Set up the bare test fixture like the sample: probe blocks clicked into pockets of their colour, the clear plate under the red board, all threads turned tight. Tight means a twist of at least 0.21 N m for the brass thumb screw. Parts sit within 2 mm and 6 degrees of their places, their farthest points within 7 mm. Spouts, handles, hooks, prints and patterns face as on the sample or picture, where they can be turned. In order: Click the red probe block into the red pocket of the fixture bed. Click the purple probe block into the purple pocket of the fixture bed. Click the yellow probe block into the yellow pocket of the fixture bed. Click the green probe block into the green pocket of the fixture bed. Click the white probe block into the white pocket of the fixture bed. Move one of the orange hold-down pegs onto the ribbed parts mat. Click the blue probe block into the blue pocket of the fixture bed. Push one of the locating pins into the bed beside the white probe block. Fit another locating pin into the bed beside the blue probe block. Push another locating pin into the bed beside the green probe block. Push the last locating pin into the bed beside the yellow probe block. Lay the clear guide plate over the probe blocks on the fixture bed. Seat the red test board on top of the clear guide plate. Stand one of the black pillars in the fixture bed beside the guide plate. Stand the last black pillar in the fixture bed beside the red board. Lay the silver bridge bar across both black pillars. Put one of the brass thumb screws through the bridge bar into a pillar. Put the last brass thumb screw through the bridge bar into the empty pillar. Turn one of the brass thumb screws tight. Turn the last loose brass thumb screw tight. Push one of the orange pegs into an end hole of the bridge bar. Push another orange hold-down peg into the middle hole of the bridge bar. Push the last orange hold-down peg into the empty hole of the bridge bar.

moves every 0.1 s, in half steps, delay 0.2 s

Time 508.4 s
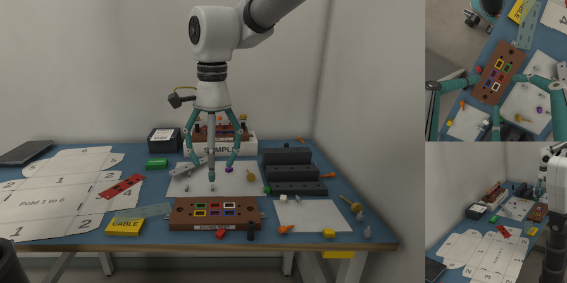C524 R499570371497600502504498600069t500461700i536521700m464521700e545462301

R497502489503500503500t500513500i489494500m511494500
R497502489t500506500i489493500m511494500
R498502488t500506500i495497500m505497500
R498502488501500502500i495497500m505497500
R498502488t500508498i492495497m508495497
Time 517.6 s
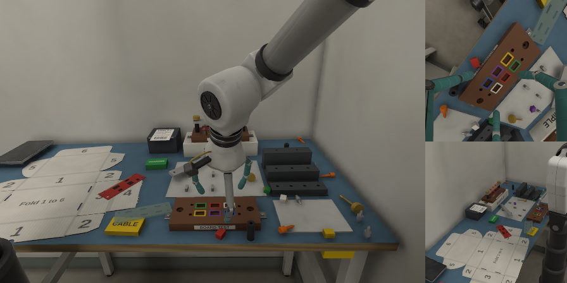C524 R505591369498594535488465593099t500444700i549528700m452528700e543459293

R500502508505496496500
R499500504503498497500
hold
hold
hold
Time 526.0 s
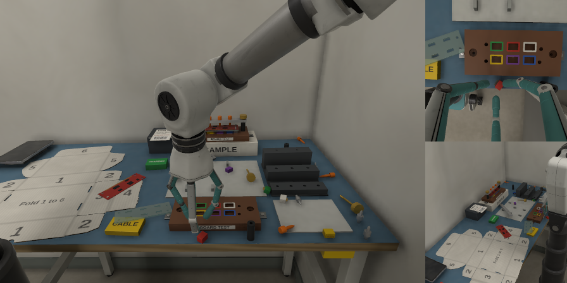C524 R489595355500599515585508448030t500479700i519511699m481511699e545469301

hold
hold
R496510499499498498500
R496522499499496498500
R496536499
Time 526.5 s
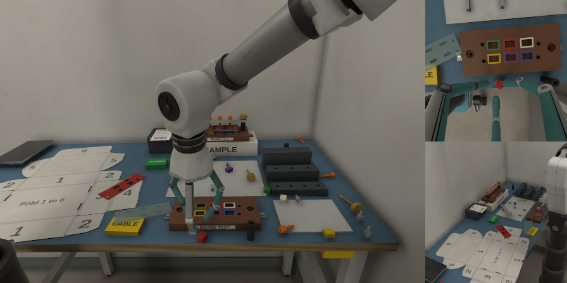C524 R489595355500599514581509442030t500479700i519511699m481511699e545469302

R498544501500494500500
R496544501
R498540501
R496530501
R498520501
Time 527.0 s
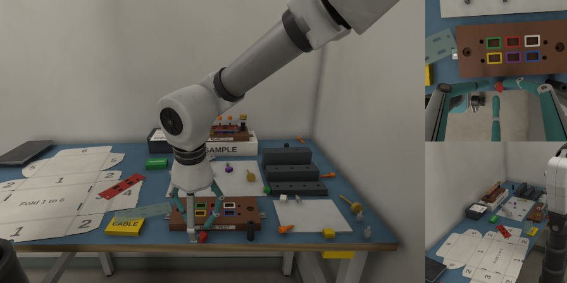C524 R489602355500599514583508444030t500479700i519511699m481511699e545471309

hold
hold
hold
hold
Rt500505500i496498500m504498500
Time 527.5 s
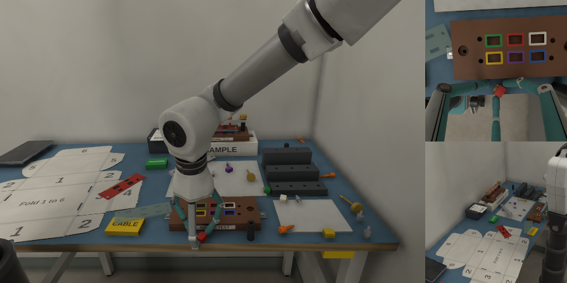C524 R489606356500599514583508444030t500479700i519511699m481511699e545473313

hold
Rt500505500i496498500m504498500
Rt500501499i498499499m502499499
Rt500504498i493496497m507496497
Rt500508497i488494495m512493495
Rt500509497i486493495m514493495
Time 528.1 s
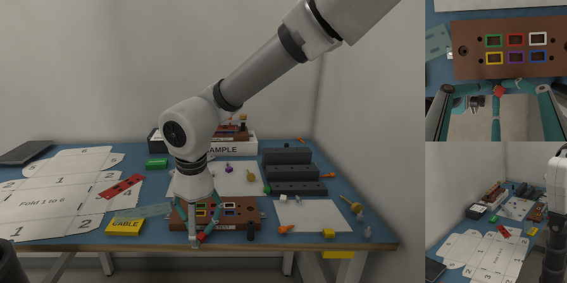C524 R489606356500599514583508445022t500484699i516509699m484509700e545473313

hold
R496494499
R496486499501498502500m514495496
R496476501498494509500
R496468501498490515500
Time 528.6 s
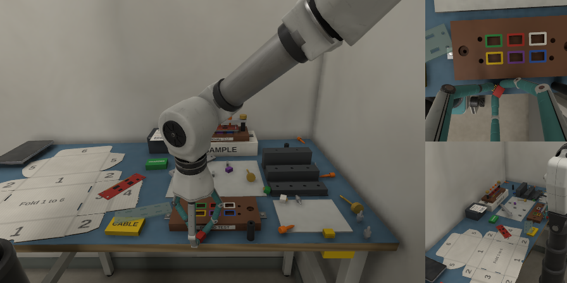C524 R489606356500599514583508445016t500489697i515506698m485506698e545473313

R497464503497484524500
R494462508497478532500i486496496
R494464514499476538500
R493468517501474539500
R493474519504474541500m514495495
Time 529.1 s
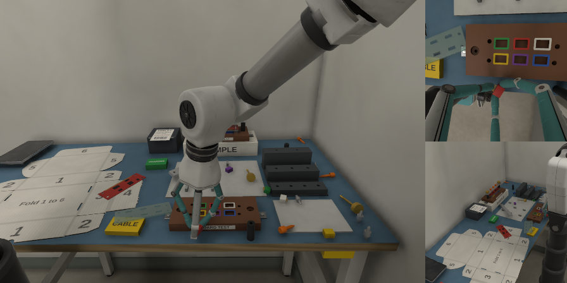C524 R487600356484598510586519453016t500489697i515506698m485506699e545469303

R491478519504474543500t500504499
R491482519506474542500
R489484520506476542500
R487486521509476543500
R485490519511476543500
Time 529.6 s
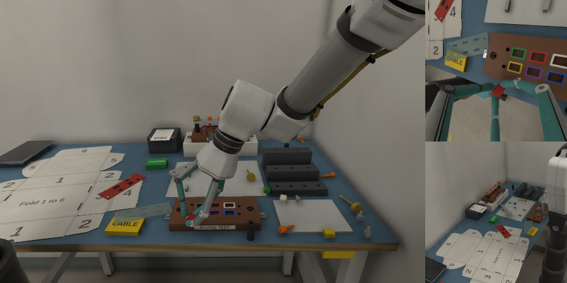C524 R484595359456589506584544469016t500489697i515506698m485506699e544467298

R485494519511478543500
R487496519513480542500m515496495
R487500519513480544500
R486502517515482543500
R488504516515482543500
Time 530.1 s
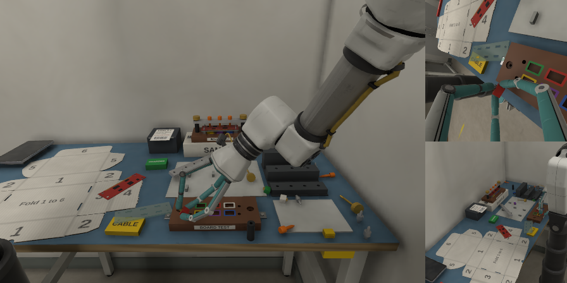C524 R480593363430572502571569485016t500489697i515506698m485506699e545471305

R488508514517484543500e494554569
R489512514516486539500e489562562
R488518510514490533500e486566552
R490522507512492526500e485560542
R493522504507496517500
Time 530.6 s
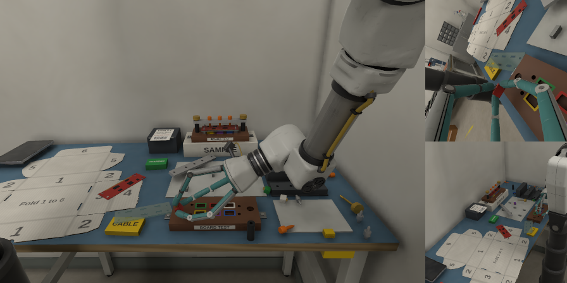C524 R477593365412548498548588501016t500489697i515506698m485507699e545479318

R494516502
hold
R497502497
Ri485496496
hold
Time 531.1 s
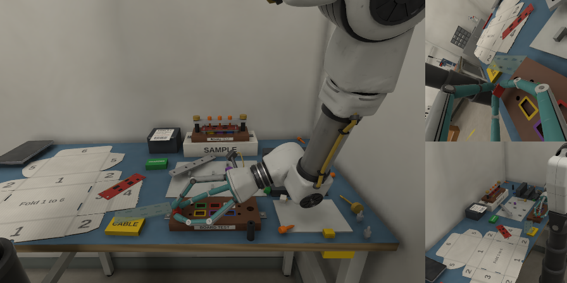C524 R476596366408539498539592505016t500489697i515506698m485507699e543488324

hold
R498498499i485496495
hold
R496500499501498498500
R496504499501498496500
R494508500500500494500
R496512499500500492500
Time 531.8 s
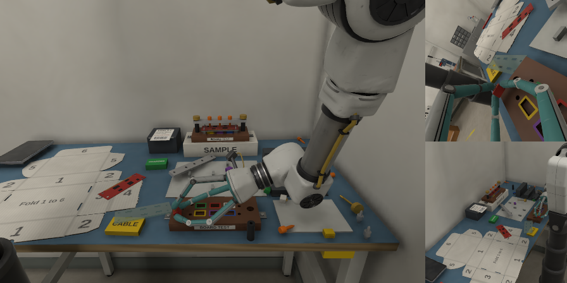C524 R476597366408539498539592505016t500489697i515507699m485507699e543488324

R498510499
R500508500501500496500
R500504500
hold
R499500498t500504499i485497495
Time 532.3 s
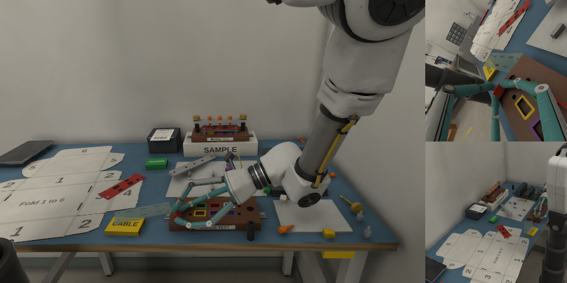C524 R476599367410543497543590506016t500489697i515507699m485507699e542488324

R499500498
hold
hold
Rt500502499i493499498m508498498
Rt500501500i500500501m501500500
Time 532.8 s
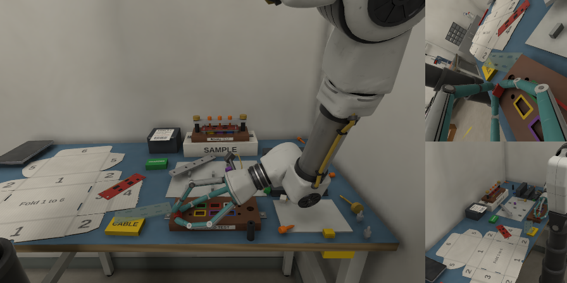C524 R476599367410543498543590506017t500488698i515506698m485506699e542488325

Rt500499500i501501500m499501500
Rt500499500i501501500m499501500
Rt500498500i501502500m498502500
Rt500497500i502502500m498502500
Rt500491501i505505500m495504500
Rt500491501m495506500
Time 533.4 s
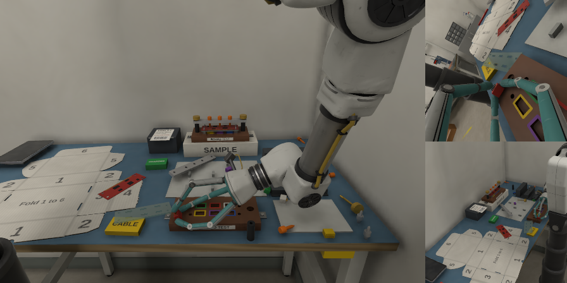C524 R476600367410543498543590506022t500485698i517507699m483507699e542488325

Rm495507501
Ri502504501m496507501
Ri501504501m496507501
Ri501504501m497508501
Rt500499500i501505501m499506501
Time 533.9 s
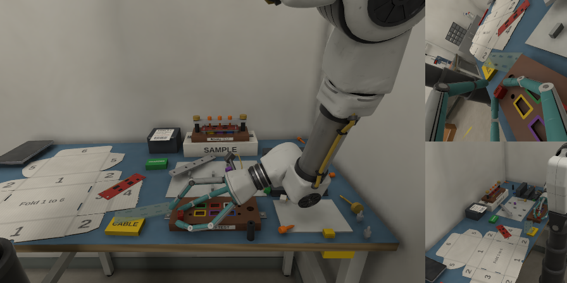C524 R476599367410543497543590506036t500476699i521510699m477511699e542488325

Rm501503501
Ri501506501m502501500
Ri501506502m503499500
Ri501507502m504498500
R502492499499500498500m504497500
R502484499500500494500t500501501i500505501m501498499
R504472501502500485500t500503499i493499498m506494497
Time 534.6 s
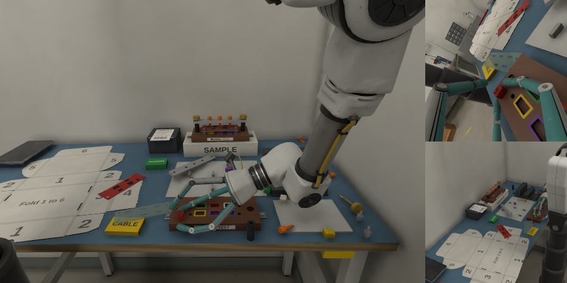C524 R477599367410543498543590506040t500475699i521510700m475517701e542488324

R502462499501500477500t500507498i488494496m512492496
R497458497502498466500t500500501i501499500m502498500
R491456497502498460500t500497501
R487460498503498453500t500496501i507503502
R483462499504498451500
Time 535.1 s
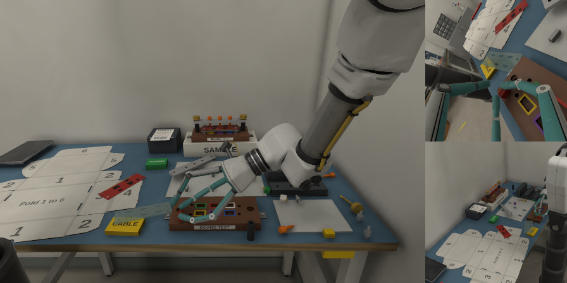C524 R478595367417556497556583507028t500478699i516510699m482510698e544480319

R484466501504498451500
R481470499504498451500
R483476499504498451500
R483480499504498451500
R483484499502498451500
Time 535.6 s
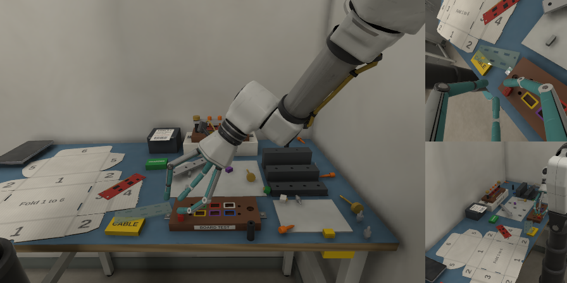C524 R476590366441581498580559509035t500476699i520512700m479512699e545470308

R483488499502498451500
R483492499501498449500
R484494501501498449500
R485498500502498451500
R486498502503498455500
